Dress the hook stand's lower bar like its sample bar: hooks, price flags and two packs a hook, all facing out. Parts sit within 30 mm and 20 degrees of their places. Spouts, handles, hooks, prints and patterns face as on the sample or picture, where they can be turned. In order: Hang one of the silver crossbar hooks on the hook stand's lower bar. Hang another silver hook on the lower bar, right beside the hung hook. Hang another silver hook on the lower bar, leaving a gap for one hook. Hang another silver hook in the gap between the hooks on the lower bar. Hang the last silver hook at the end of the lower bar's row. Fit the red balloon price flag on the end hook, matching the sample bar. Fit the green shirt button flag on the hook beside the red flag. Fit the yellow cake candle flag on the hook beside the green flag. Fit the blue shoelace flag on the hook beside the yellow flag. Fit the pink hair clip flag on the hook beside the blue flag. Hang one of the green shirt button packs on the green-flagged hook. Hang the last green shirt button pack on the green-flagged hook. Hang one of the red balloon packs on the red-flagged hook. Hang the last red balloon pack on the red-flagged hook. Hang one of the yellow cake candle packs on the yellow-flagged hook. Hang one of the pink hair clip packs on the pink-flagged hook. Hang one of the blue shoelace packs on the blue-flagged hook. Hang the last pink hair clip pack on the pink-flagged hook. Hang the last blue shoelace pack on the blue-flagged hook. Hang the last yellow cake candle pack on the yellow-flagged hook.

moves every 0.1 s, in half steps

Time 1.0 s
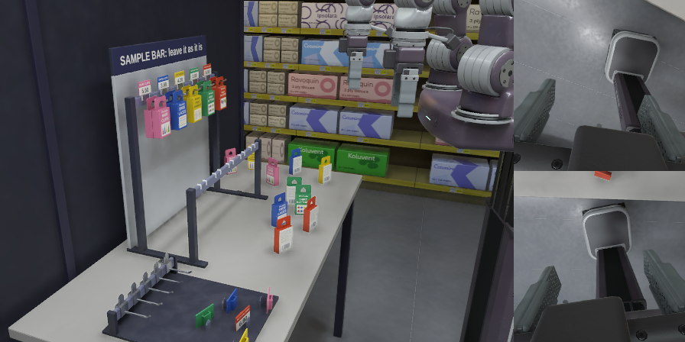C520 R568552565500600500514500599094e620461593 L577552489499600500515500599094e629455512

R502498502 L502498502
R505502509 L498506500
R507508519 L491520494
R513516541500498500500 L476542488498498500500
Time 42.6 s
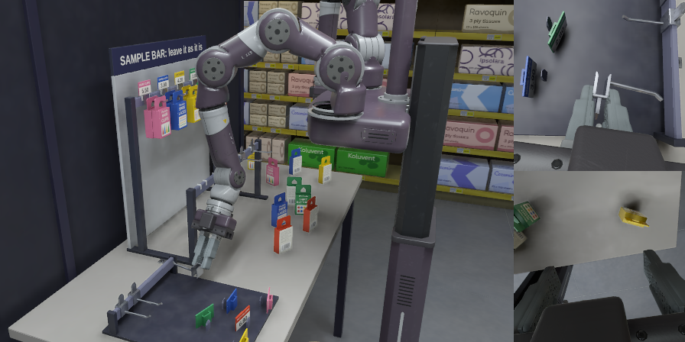C520 R559602660500600500535500594094e565476646 L468646488471579446411499546015e478532520

L518406503500496500500
L521406508501490506500
L522406514502484512500
L527412523505472519500
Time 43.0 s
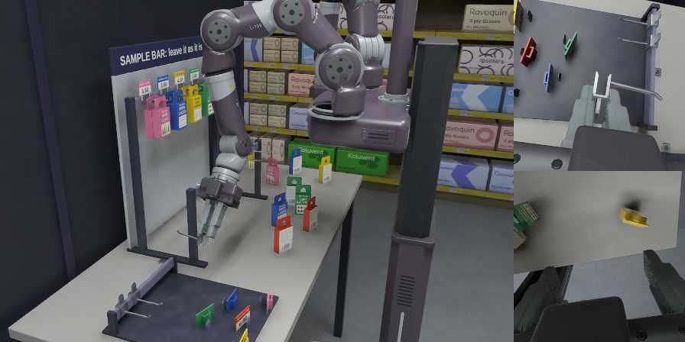C520 R559602660500600500535500594094e565477646 L472626490471579446409494540015e483512523

L530418529508462526500
L530426539511454532500
L528434549512446538500
L529444558513442543500
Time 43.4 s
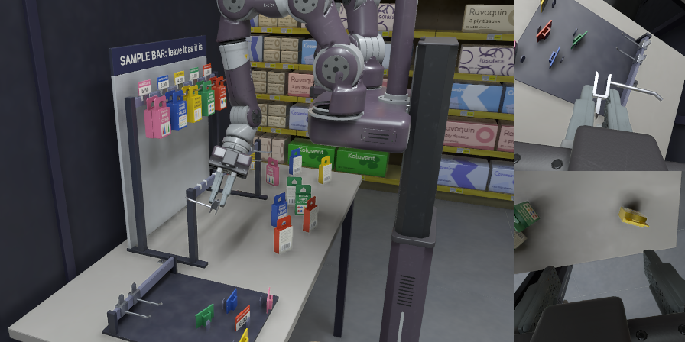C520 R560602660500600500535500594094e565476646 L478610499471576442405470507015e492497533

L528452565515442545500
L523462569515442545500
L520472572515444545500
L516480576514444547500
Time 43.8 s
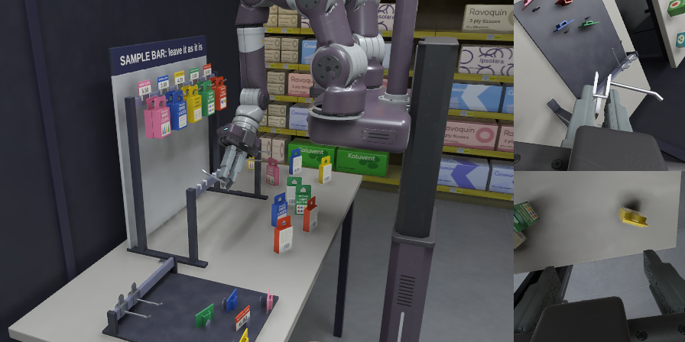C520 R560602660500600500535500594094e565476646 L483601514471573438427442466015e504490547

L512486575516444549500
L508492574516444549500
L506494572516446549500
L502498571516446549500
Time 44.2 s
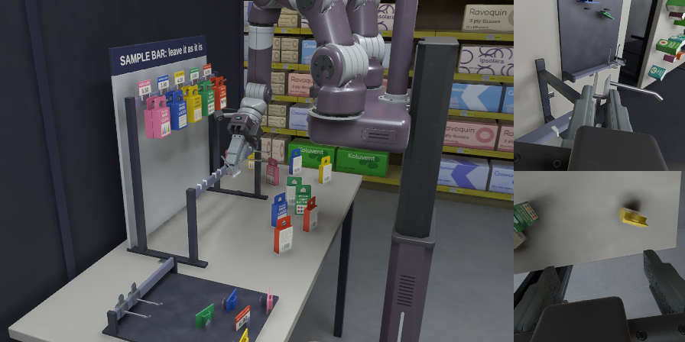C520 R560602660500600500535500594094e565476646 L485599531471569434472428437015e511492558

L497500568516446551500
L493504564516448551500
L490504561515450553500
L486504559515450553500
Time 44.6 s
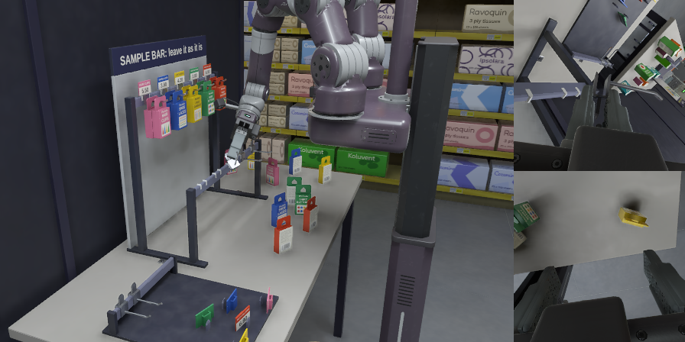C520 R560602660500600500535500594094e565476646 L484599545471566430527436428015e514497565

L483506552515450553500
L478506545515452553500
L475506540515454555500
L474506532515458553500
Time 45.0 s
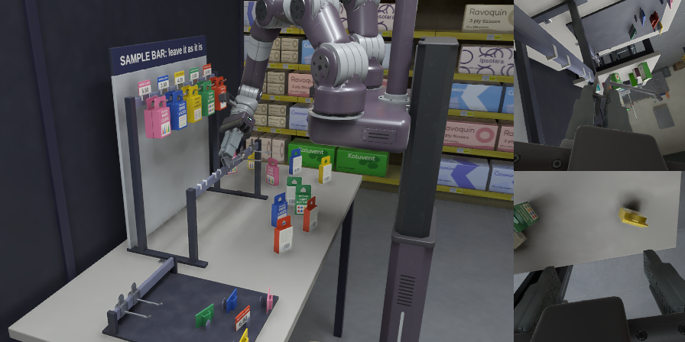C520 R560602660500600500535500594094e565476646 L479601557472562427573464442015e513505571

L476504524514460549500
L479502515511466540500
L485500506509476532500
L492498501507484521500
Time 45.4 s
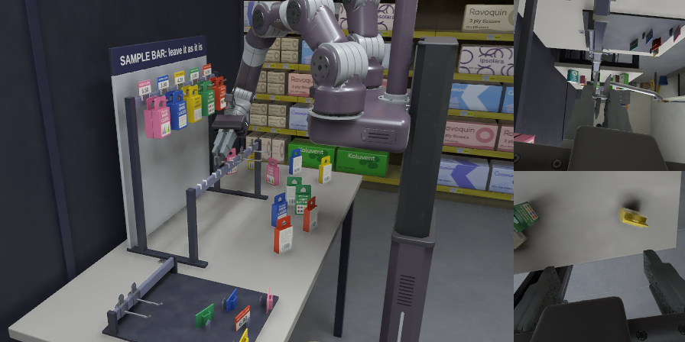C520 R559602660500600500535500594094e565476646 L474602561472559425592494461015e511510572

L498498498504490513500
L500498498501496506500
hold
hold
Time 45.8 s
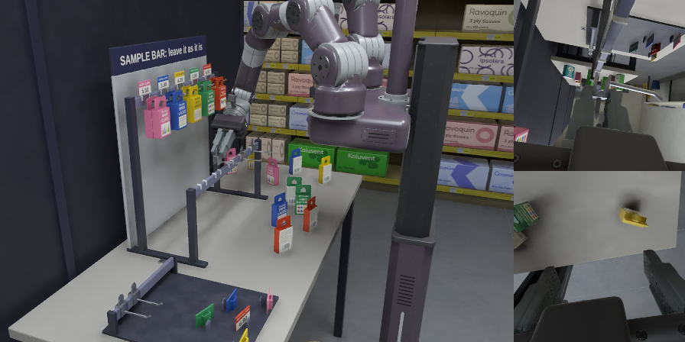C520 R560602660500600500535500594094e565476646 L474601561472559424594500465015e511511572

hold
L501508496502500500500
L499518494504500501500
L499524494504502501500
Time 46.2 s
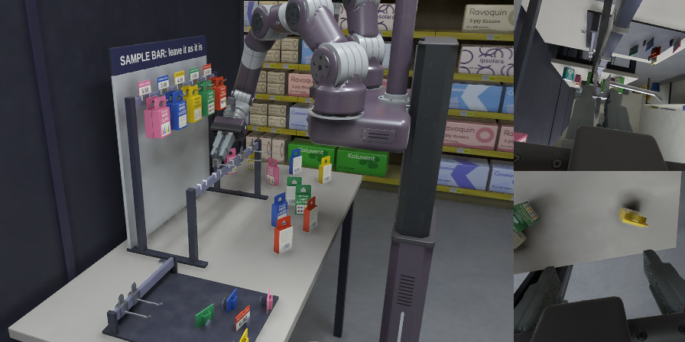C520 R560602660500600500535500594094e565476646 L473604561471560425594501465015e510512572

L499526494
L501524496
L500522498
L500520498502500500500
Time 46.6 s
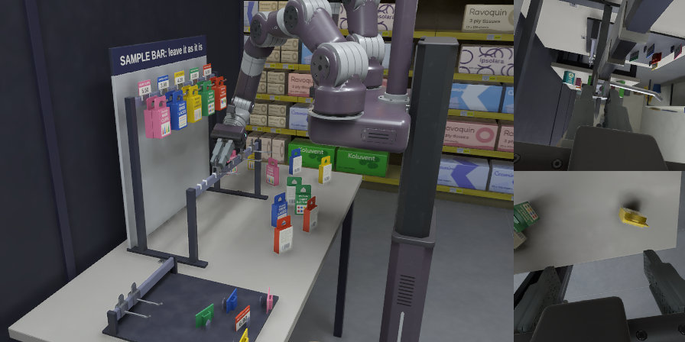C520 R560602660500600500535500594094e565476646 L473610560471560425594501465015e510516573

L502520498
L502518498
L500514498
L502508498
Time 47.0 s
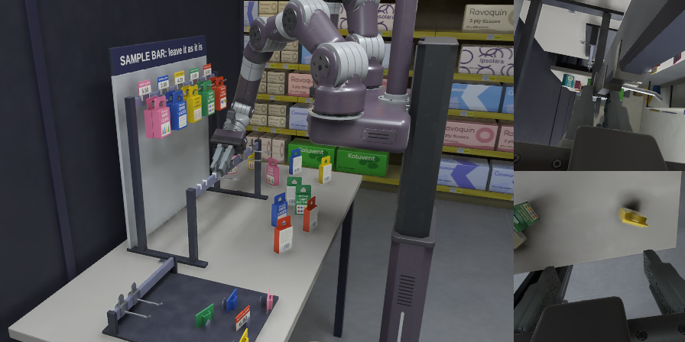C520 R560602660500600500535500594094e565476646 L473613560471560426594502465015e509520574

L502502498
hold
hold
L502502498502500498515
hold
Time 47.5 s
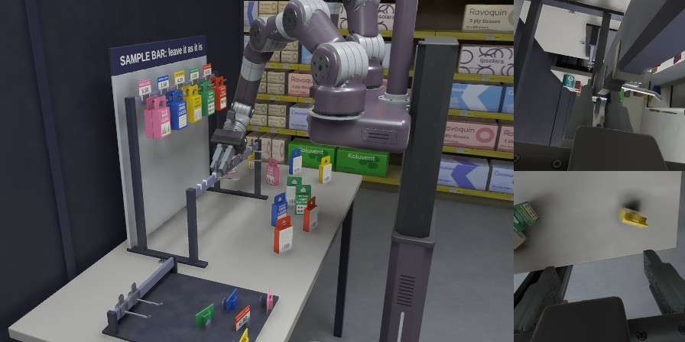C520 R560602660500600500535500594094e565477646 L473614560471561426593501465030e509520574

hold
L501498496500500500500
L502496498
L505492505
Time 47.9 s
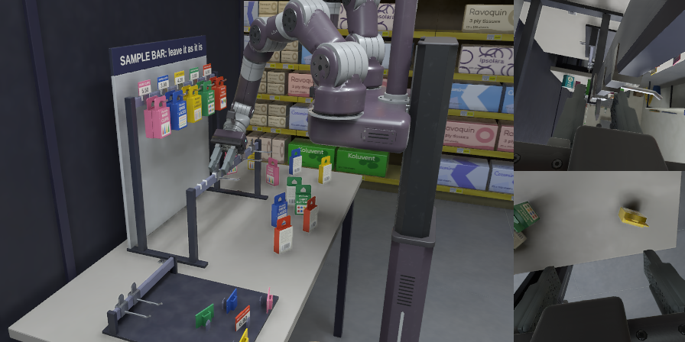C520 R560602660500600500535500594094e565476646 L474613561471561426593501465030e509520574

L508484515
L512476524
L515470521494514497500
L515466505485540493500
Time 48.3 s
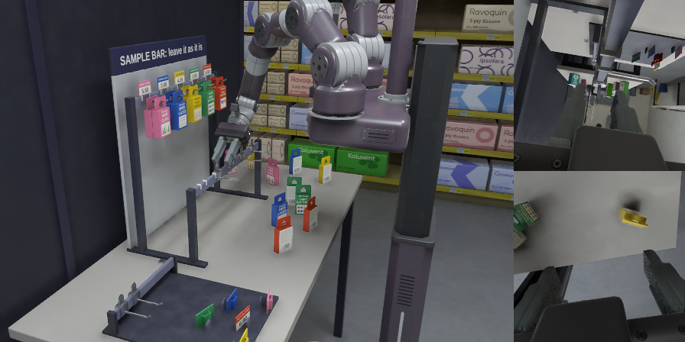C520 R559602660500600500535500594094e565476646 L476608565466559427590498457030e512517575

L518466491473562489500
L516468488466578484500
L512472488463586478500
L510476488462590471500
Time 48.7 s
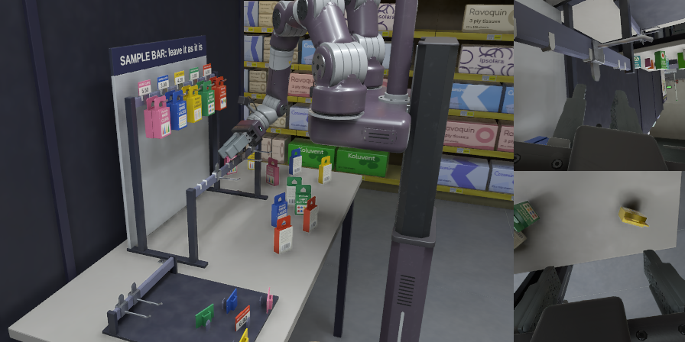C520 R560602660500600500535500594094e565476646 L479602563433550445548472417030e524509575

L509482485461588467500
L507488481464582462500
L506494479470572459500
L504500474476562460500
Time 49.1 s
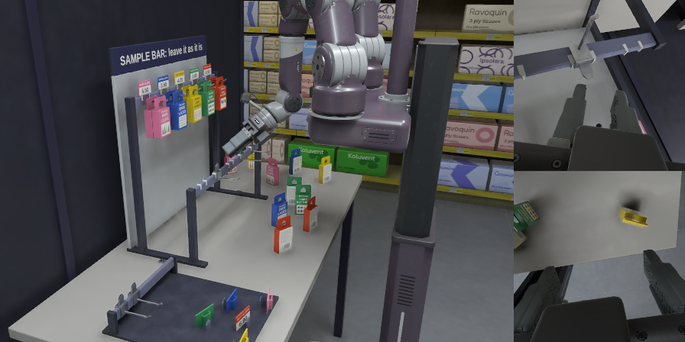C520 R560602660500600500535500594094e565476646 L480600559425561475484446417030e527498567

L503502470483554459500
L503504468487548459500
L502504464492542462500
L500506462496536463500
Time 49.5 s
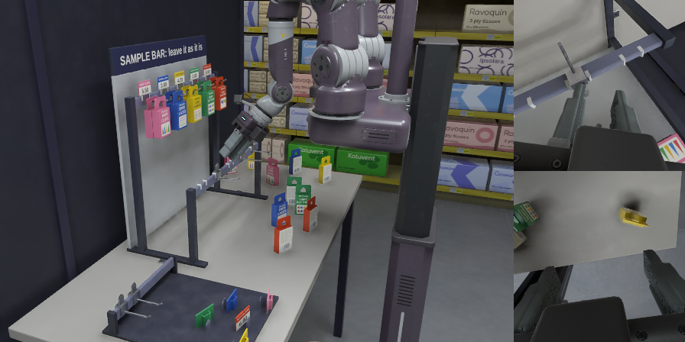C520 R560602660500600500535500594094e565476646 L480601552440580493442451435030e521487553

L499506459498534465500
L495508457501532470500e466478425
L493508454502530474500e467486428
L492510452502528476500
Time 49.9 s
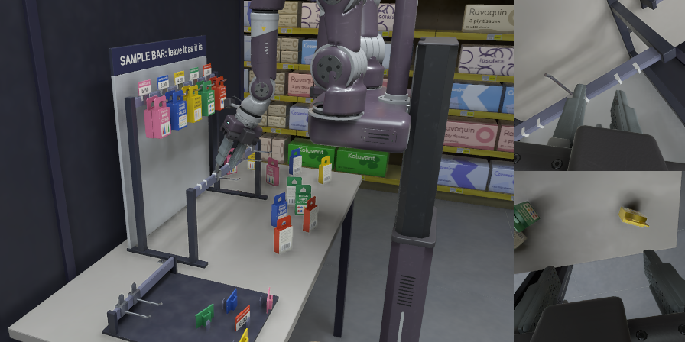C520 R560602660500600500535500594094e565477646 L479603543459591505419466452030e513482536

L490510448500520478500
L489510445497510479500
L487512443497498479500
L485512443495488479500
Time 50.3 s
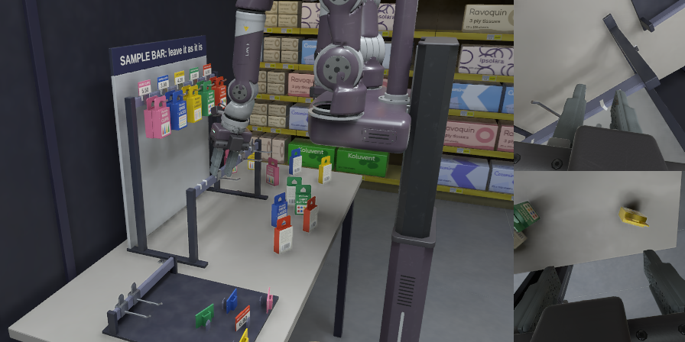C520 R560602660500600500535500594094e565476646 L477606531475597506413480456030e508483524

Re500500498 L484512440495482479500e458506473
L484516440496478477500e452512472
Re500500498 L484518440498478477500e451516467
L482516438498478477500
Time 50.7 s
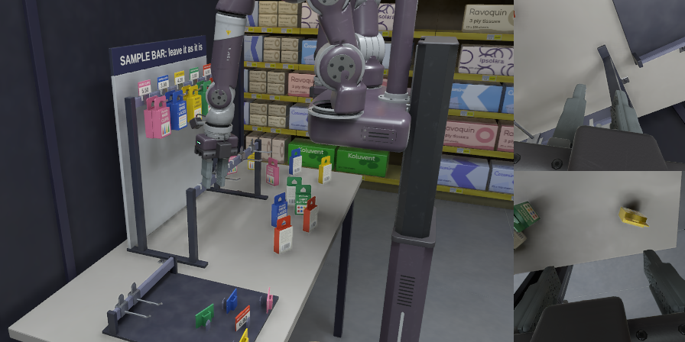C520 R559602660500600500535500594094e565477646 L473609519492600501418494443030e499485518

L482516438500478478500
L481516442500478478500
L479518444499480480500
L479518446499484482500
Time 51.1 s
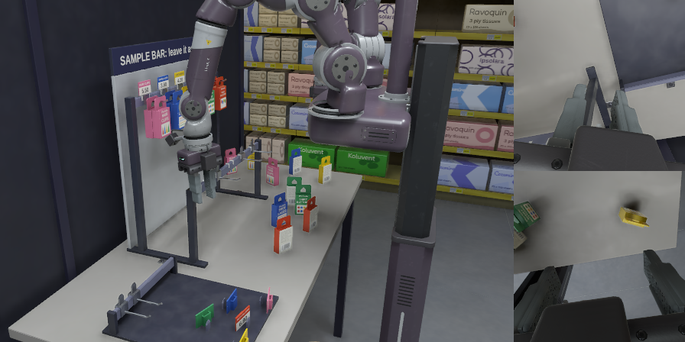C520 R559602660500600500535500594094e565477645 L469613508507600501427506432030e491491509

L478518448503494484500
L478518450504506487500
L476520449507522493500
L474520449508540499500
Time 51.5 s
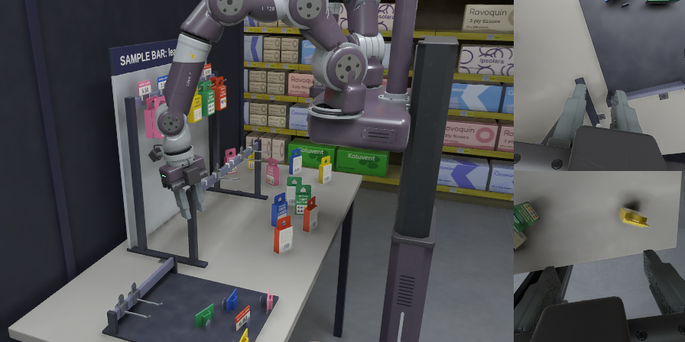C520 R559602660500600500535500594094e565477645 L463617495517598505422516439030e485499500

L476520451510554504500
L473520453511564508500
L473520455511570510500
L473520457511572510500
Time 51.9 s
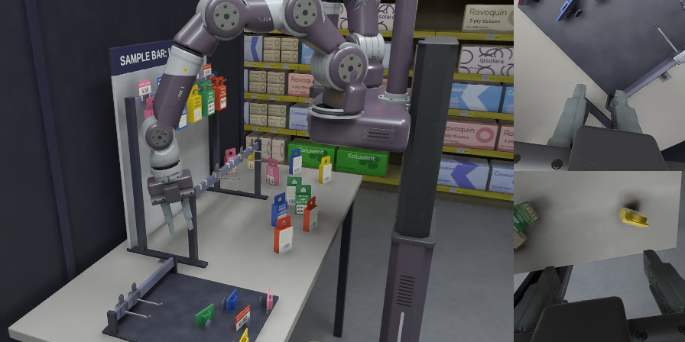C520 R559602660500600500535500594094e565477645 L457622485515599505402515484030e483505493

L472520459511572510500
L472520459509574510500
L476520463507574509500
L475520467507576509500
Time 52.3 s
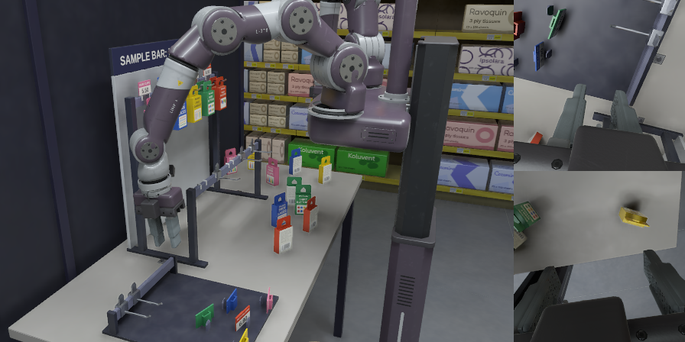C520 R559602660500600500535500594094e565477645 L451627476511599504408508539030e481512488

L474520471507576509500
L474520473505578509500
L476522476505578509500
L475522480505580509500
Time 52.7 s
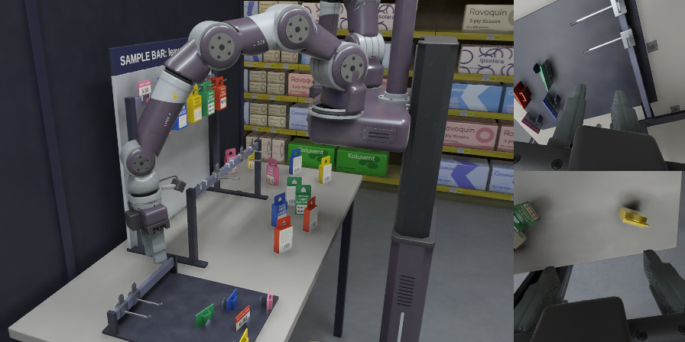C520 R559602660500600500535500594094e565477645 L445632470507600503446501584030e480519485

L474524486503580509500
L473524491501580506500
L472526495501576506500
L474526500501570506500
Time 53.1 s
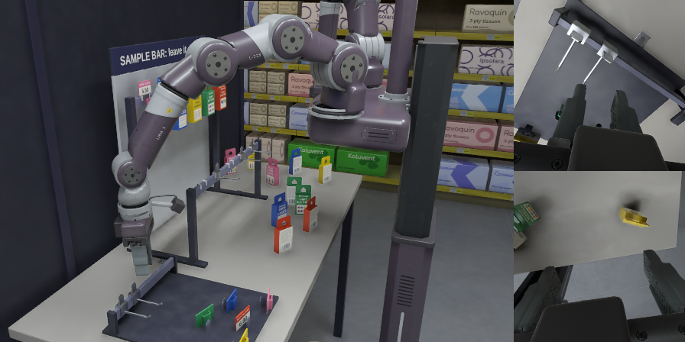C520 R559602660500600500535500594094e565477645 L438638469504600502501498600030e478527484

L473528504499562506500
L472528508499554506500
L479522507499538506500
hold
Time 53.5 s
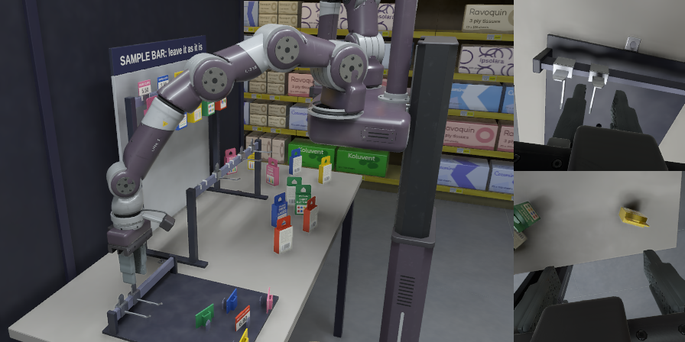C520 R559602660500600500535500594094e566477645 L433644470501600500534499594030e477535486

L500498502
hold
L502498500500500500500
hold
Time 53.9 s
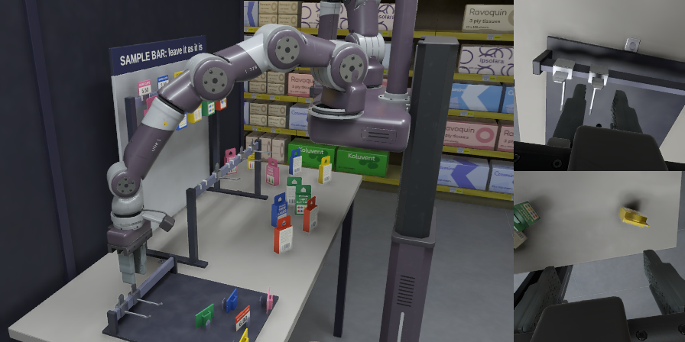C520 R559602660500600500535500594094e566477645 L433644470500600500535500594030e477535486

L502498500
hold
hold
L504496503
hold
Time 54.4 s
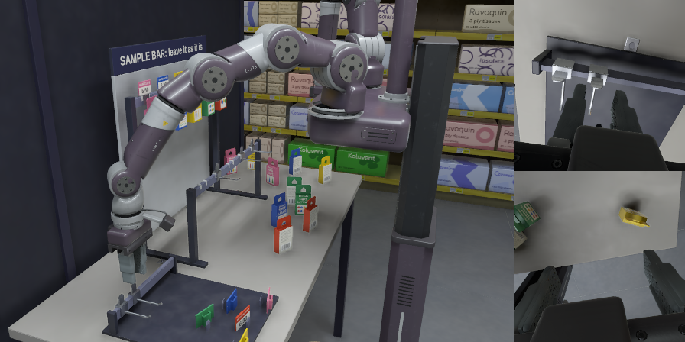C520 R559602660500600500535500594094e566477645 L433644470500600500535500594030e477535486

hold
hold
Re504502490 L498506500
L496514499500498502500
L496524499500496502500
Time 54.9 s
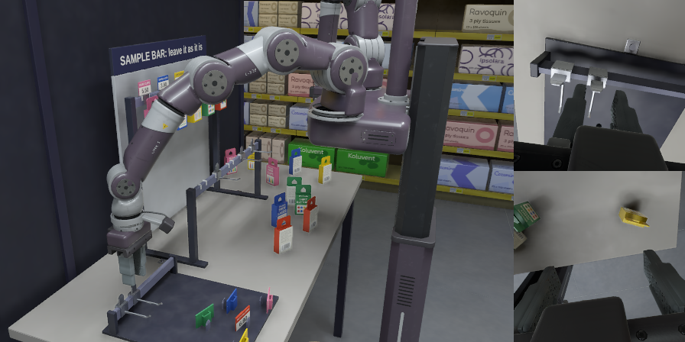C520 R559602660500600500535500594094e566477644 L432645470500600500534500594030e477537486

L496530499
L500528500
L500518500
L502508500
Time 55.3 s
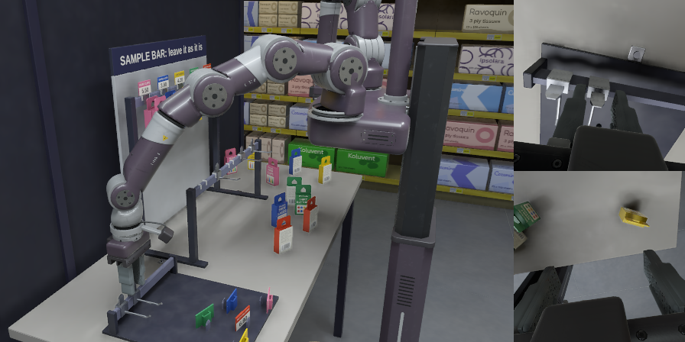C520 R559602660500600500535500594094e566477644 L431651470500600500533500594030e477543486

hold
L502498500
L502498500500500500470
hold
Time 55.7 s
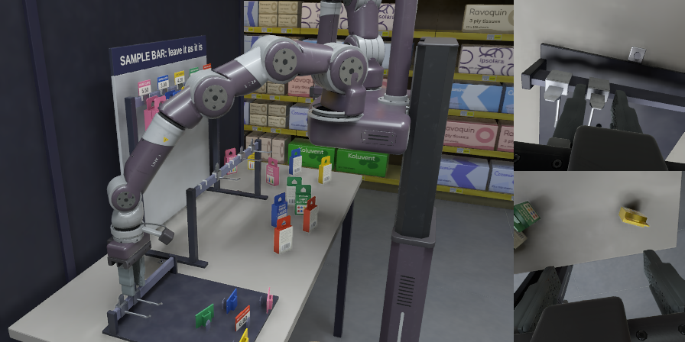C520 R559602660500600500535500594094e566477644 L432652470500600500533500594020e477544487

hold
hold
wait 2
L502484500
L502464500
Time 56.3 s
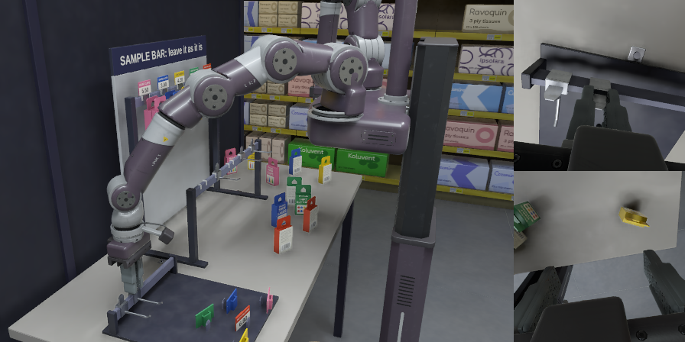C520 R559602660500600500535500594094e566477644 L432651470500600500533500594014e476543487

L502438500
L505420505
L522424524
L541438547
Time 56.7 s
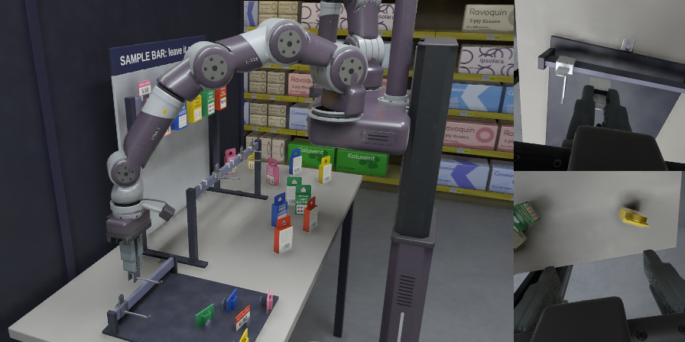C520 R559602660500600500535500594094e566477644 L433636472499600500533500594014e477527488

L559446569
L571446583
L579444588
L580444590
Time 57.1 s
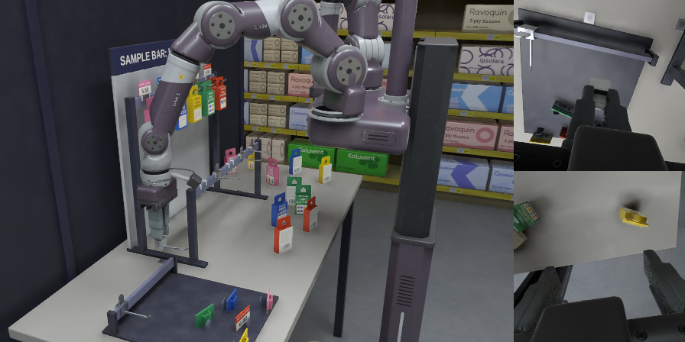C520 R559602660500600500535500594094e566477644 L447625489499600499533501594014e482507497

L580444590
L578444590501500496500
L576446592
L574446593
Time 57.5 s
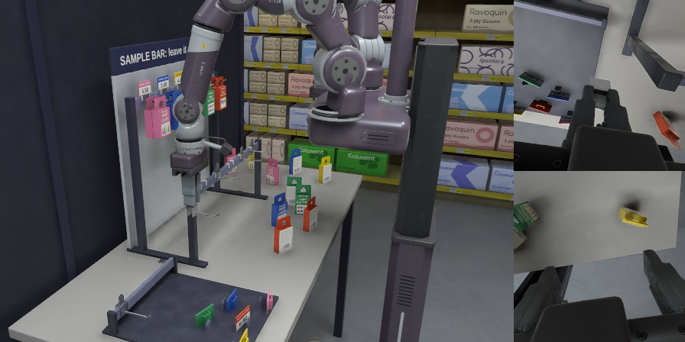C520 R559602660500600500535500594094e566477644 L464613508500600499533501594014e491492510

L565448598
L557448605
L547450609503502496500
L538454614501502496500
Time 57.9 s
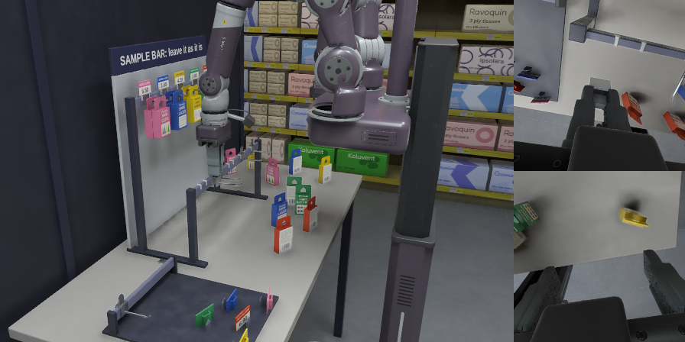C520 R560602660500600500535500594094e566477644 L476602531500600499534501594014e502481525

L529462618
L522472621
L516488624
L509502627502500498500
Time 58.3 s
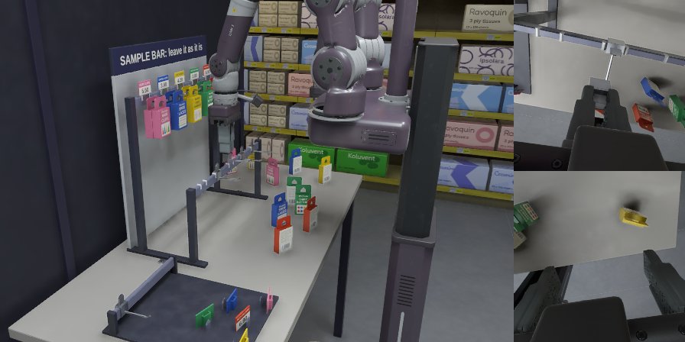C520 R560602660500600500535500594094e566477644 L481596557501600498534502594014e509479539

L505516618
L501526604
L500522575504500499500
L501514545
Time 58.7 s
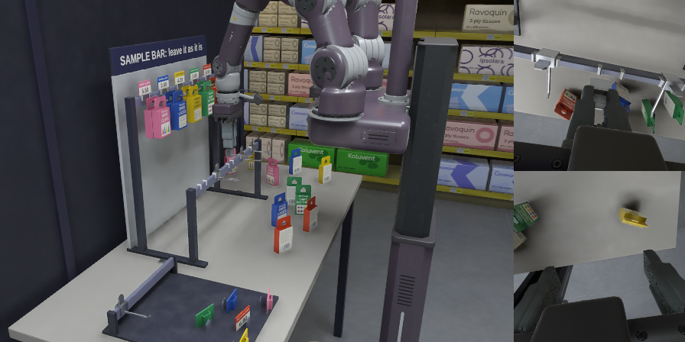C520 R560602660500600500535500594094e566477644 L482600578502600498534501594014e508486552

L501506520504500499500
hold
hold
hold
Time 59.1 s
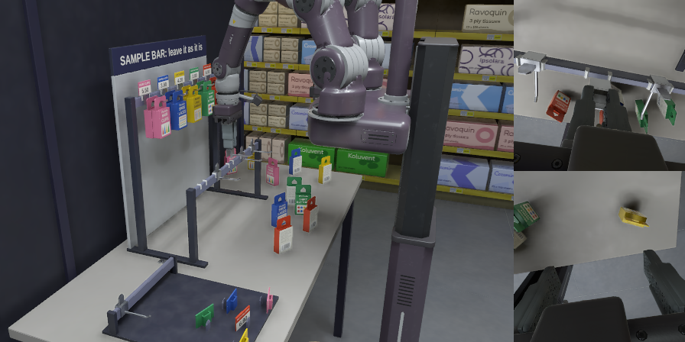C520 R560602660500600500535500594094e566477644 L482602582503600500534499594014e507487554

hold
L502498498
hold
L501498496
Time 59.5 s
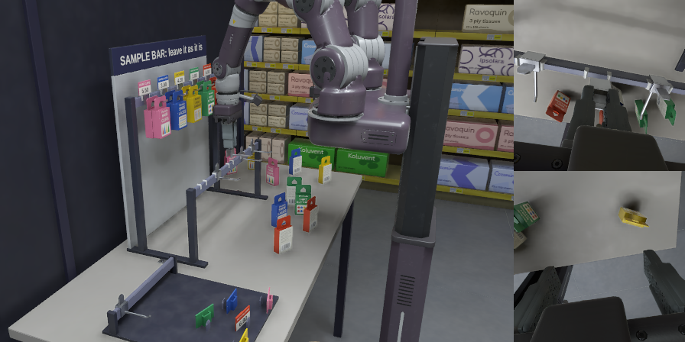C520 R560602660500600500535500594094e566477644 L482602582503600500534499594014e507487554

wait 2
L501498496
hold
L501504496
L501512496500498502500
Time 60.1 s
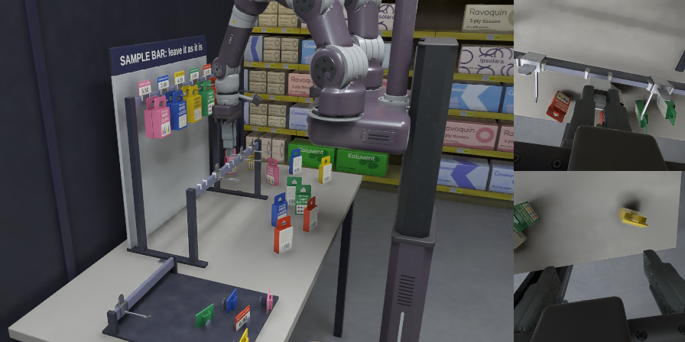C520 R560602660500600500535500594094e566477644 L481602582503600500534499594014e507488554

L499520494
L501524494
L501524496502500500500
L502524498
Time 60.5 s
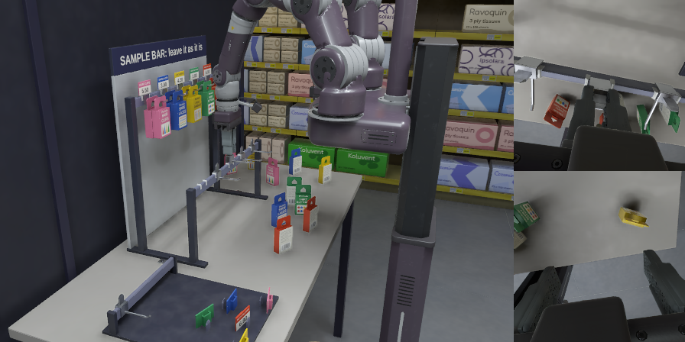C520 R560602660500600500535500594094e566477644 L481607581503600500533499594014e505491555

L503524496
L503520496
L503514496
hold
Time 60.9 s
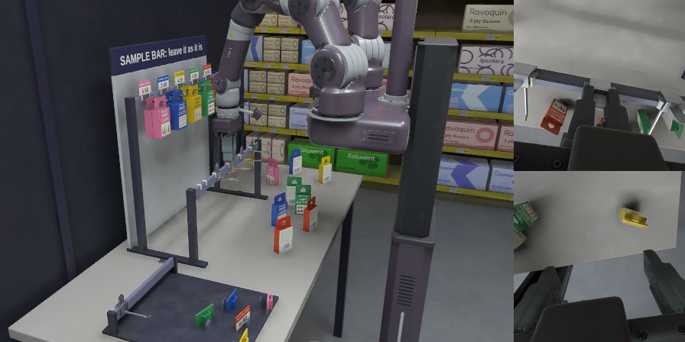C520 R559602660500600500535500594094e566477644 L481612581502600500533499594014e504494557

hold
L503500496500500500514
hold
hold
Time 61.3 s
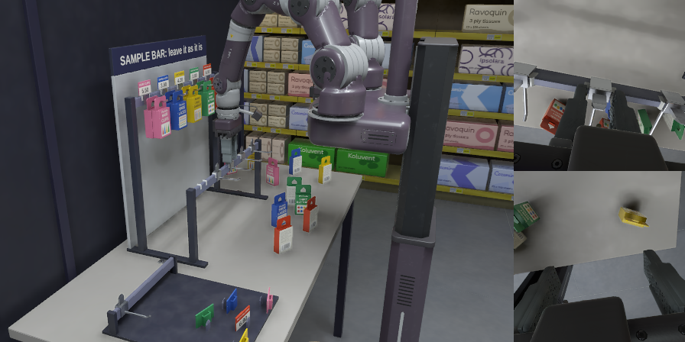C520 R560602660500600500535500594094e566477644 L481612581502600500533499594028e504495557

hold
L500496498
L500484498
L499470496500500502500
L498458489498500502500
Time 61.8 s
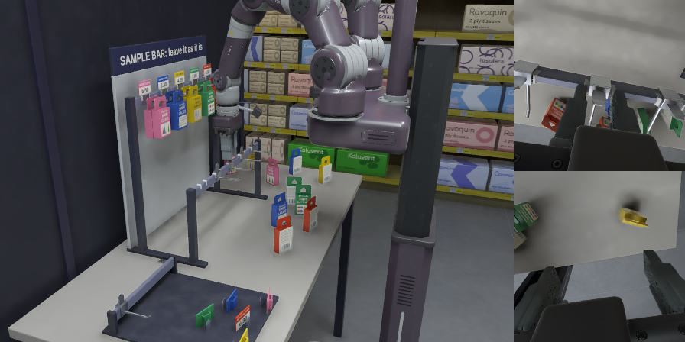C520 R559602660500600500535500594094e566477644 L481609581502600500533499594028e505492556

L495450481498500502500
L483444459
L470442434500502500503
L463460409
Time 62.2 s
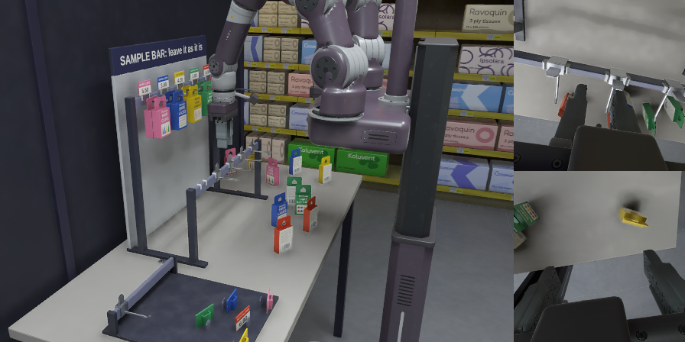C520 R560602660500600500535500594094e566477644 L477598573501600499534500594032e507483548

L457484393
L454500387
L452510385
L454516387
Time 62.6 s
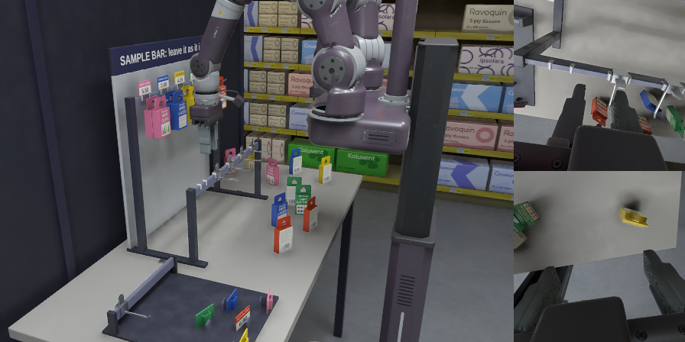C520 R560602660500600500535500594094e566477644 L467596550501600500534500594031e501481534

L454522387
L456528387500500502500
L456534389
L457542391
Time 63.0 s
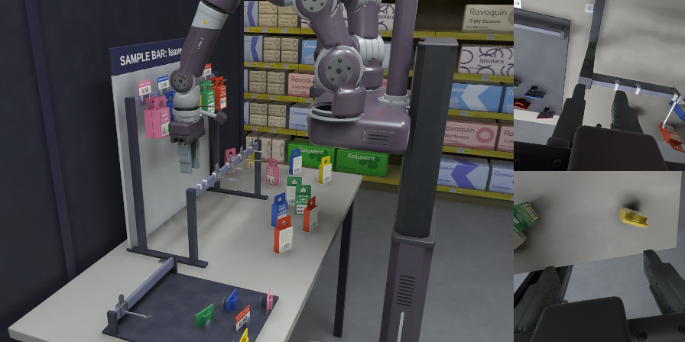C520 R559602660500600500535500594094e566477644 L457602526501600501534499594031e493486521

L457548393
L459554396498502502500
L460558398
L460560400
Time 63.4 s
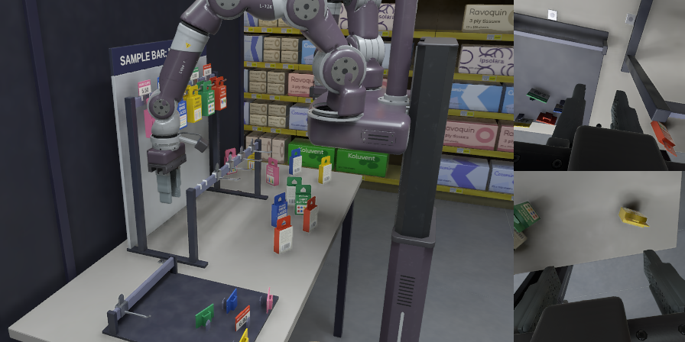C520 R559602660500600500535500594094e566477644 L447614504501600500535499594031e484498507

L462564400
L462564402
L462564402
L460562400
